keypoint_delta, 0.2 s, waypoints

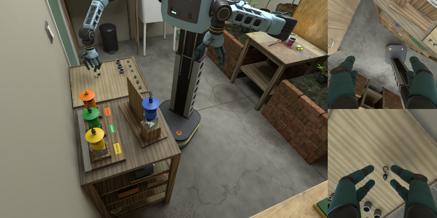R -422 794 1072, 1 99 -13, -90 6 43, 35, tips 19 -25 131, 19 26 131, -19 25 131, -19 -25 131. L 238 508 792, 0 100 0, -84 0 54, 112, tips 19 66 131, 19 -66 131, -19 -66 131, -19 66 131. Base. Camera 1708, 4 74 68, 100 -5 0

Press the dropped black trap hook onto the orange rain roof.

R503526507496506527499499533t500499500i500501500m500500500r500499500 L501500500 B500500500
